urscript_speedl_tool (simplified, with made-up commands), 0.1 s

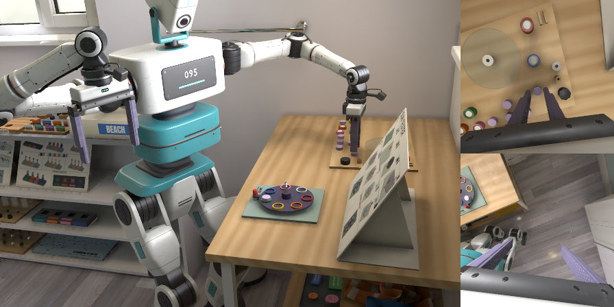R -323 444 1108, 0 100 0, -72 0 -69, 128. L 396 702 1623, 0 100 0, -39 0 -92, 34. Base. Camera 748, -3 40 92, 100 7 0

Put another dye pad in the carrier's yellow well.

right: speedl(in_tool([0.000, 0.000, 0.000, 0.00, 0.00, 0.00]), a=5)
right: rq_move(0)
left: speedl(in_tool([-0.004, -0.004, 0.038, 0.00, 0.00, 0.00]), a=5)
left: rq_move(187)
set_base([0.000, 0.000, 0.00])
